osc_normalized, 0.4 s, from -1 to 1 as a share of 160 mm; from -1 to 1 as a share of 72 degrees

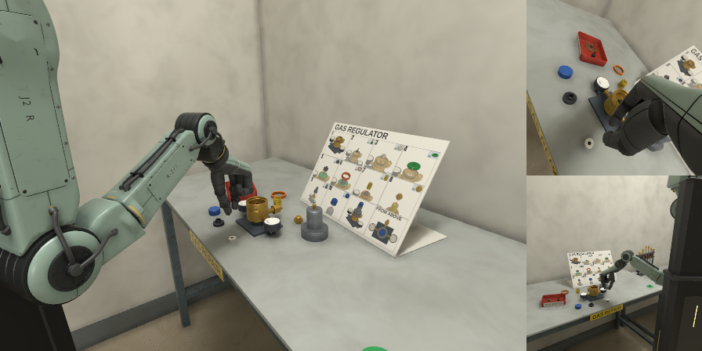R 254 371 907, 1 0 -100, 46 89 1, 3, tips 20 40 149, 21 72 150, 7 52 89, -13 48 80. Base. Camera 365 -385 1235, -3 95 -31, 100 1 -6

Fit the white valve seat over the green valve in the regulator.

[-0.021, -0.024, -0.067, 0.000, 0.000, 0.000, 0.94, 0.000, 0.000, 0.000, 0.000, 0.000, 0.000, 0.000, 0.000, 0.000, 0.000, 0.000, 0.000, 0.000, 0.000, 0.000]
